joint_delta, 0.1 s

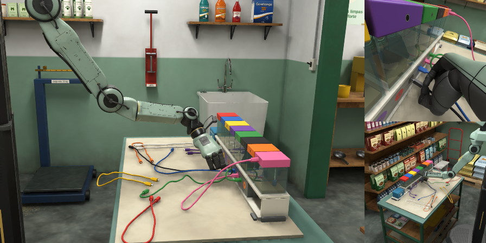R joints 6 27 54 -44 -66 113, 717 -203 45, 39 -8 -92, -14 -99 3, 0, tips 23 46 129, 25 64 132, 8 54 76, -13 51 67. Torso joints 821. Base. Camera 31 -1440 595, 37 90 -24, 93 -37 2

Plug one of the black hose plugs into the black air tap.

R500504496500502501501t504528481i507472477m500500500r500500500 B500500500
